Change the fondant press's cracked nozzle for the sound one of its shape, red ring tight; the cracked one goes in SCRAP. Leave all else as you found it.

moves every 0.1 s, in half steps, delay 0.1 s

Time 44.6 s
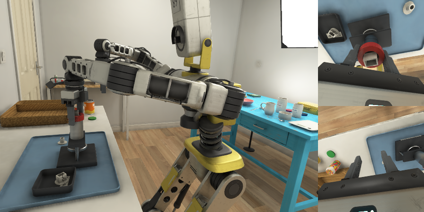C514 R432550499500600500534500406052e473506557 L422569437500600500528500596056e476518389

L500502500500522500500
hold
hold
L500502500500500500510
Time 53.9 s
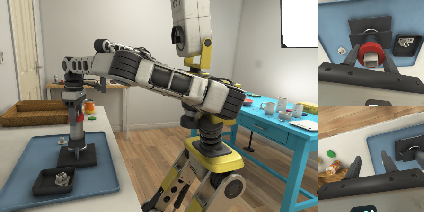C514 R432550499500600500534500406052e473506557 L422570437500600500492500400056e477512390

L500500500500598500500
L500500500500600500500
L500500500500602500500
L500500500500602500500
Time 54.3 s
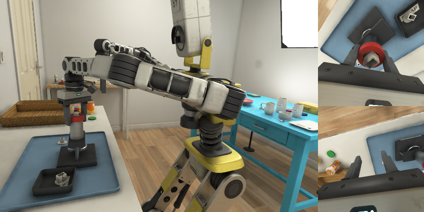C514 R432550499500600500534500406052e473506557 L422570437500600500434500425056e477513390

L500500500500600500500
L500500500500600500500
L500500500500602500500
L500500500500602500500
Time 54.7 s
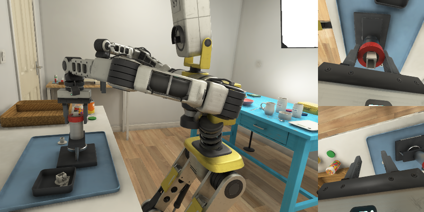C514 R432550499500600500534500406052e473506557 L422570437500600500400500491056e476515389

L500500500500600500500
L500500500500600500500
L500500500500600500500
L500500500500602500500
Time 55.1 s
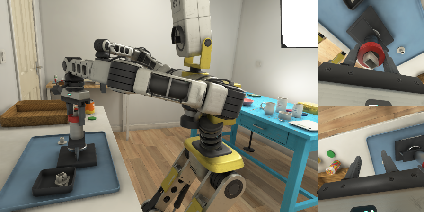C514 R432550499500600500534500406052e473506557 L422570437500600500422500563056e476517389

L500500500500602500500e500500500
L498500501500584500500
L498500501500556500500
L498500501500536500500
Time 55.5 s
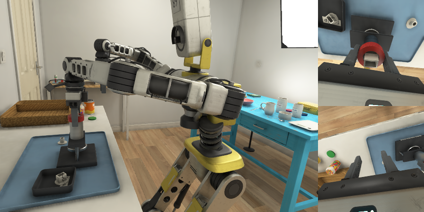C514 R432550499500600500534500406052e473506557 L422570437500600500482500598056e476518389

L500500500500530500500
L500500500500528500500
L498500501500530500500
L500500500500532500500
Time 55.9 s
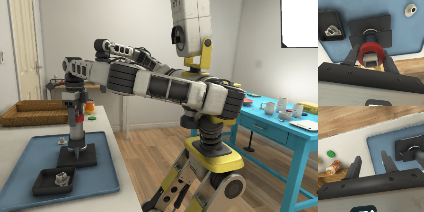C514 R432550499500600500534500406052e473506557 L422570437500600500508500600057e476518389

L502500499500532500500
L502500499500528500500
L500500500500520500500
L498500501500516500500
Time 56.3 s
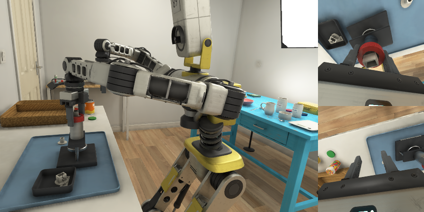C514 R432549499500600500534500406052e473506557 L422570437500600500526500596057e476518389

L500500500500514500500
L500500500500512500500
L502500499500514500500
L502500499500518500500
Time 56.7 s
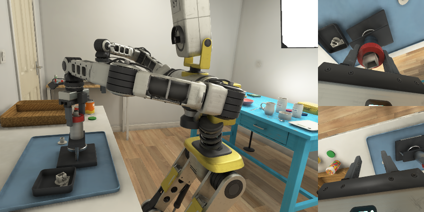C514 R432550499500600500534500406052e473506557 L422570437500600500534500594057e476519389

L502500499500524500500
L500500500500522500500
L500500500500514500500
hold
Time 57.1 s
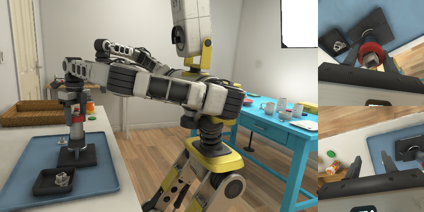C514 R432550499500600500534500406052e473506557 L422570437500600500545500589057e476519389

hold
L500500500500504500529
hold
hold
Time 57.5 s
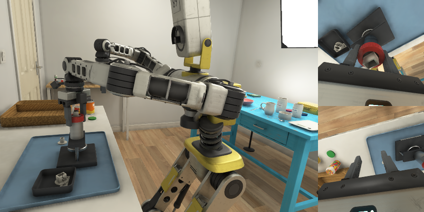C514 R432550499500600500534500406052e473506557 L422570437500600500546500589068e476519389

hold
L500498500
L500480500500496500500
L501456497500492500500
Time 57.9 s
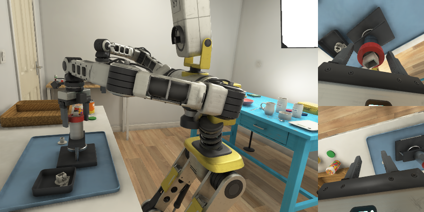C514 R432550499500600500534500406052e473506557 L422570437500600500547500588085e476518389

L506430494500488500500
L517418481500482500500
L539428459500480500500
L559448439499480498500
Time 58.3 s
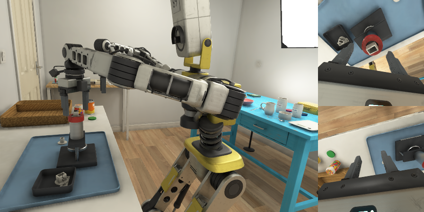C514 R432550499500600500534500406052e473506557 L425554434500600500537500593085e478510383

L567462430499480498500
L568470432500480500500e540476408
L557478444502484499500e538480426
L543484458501488497500
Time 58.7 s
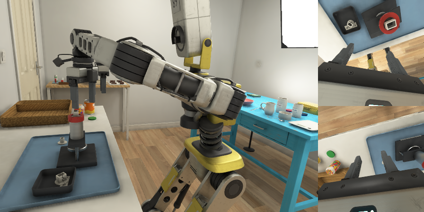C514 R432550499500600500534500406052e473506557 L438547422499600500525500597085e484505368

L522492478499494498500
hold
hold
hold
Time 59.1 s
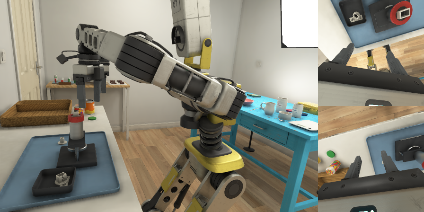C514 R432550499500600500534500406052e473506557 L443544416500600500519500598085e488504361

hold
hold
hold
hold
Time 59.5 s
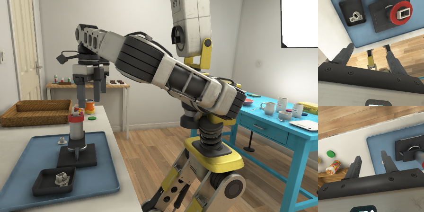C514 R432550499500600500534500406052e473506557 L443545416500600500519500598085e488504361

hold
hold
hold
hold
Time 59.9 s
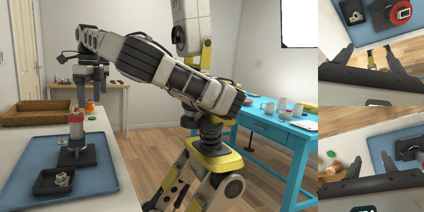C514 R432550499500600500534500406052e473506557 L443545416500600500519500598085e488504361

done
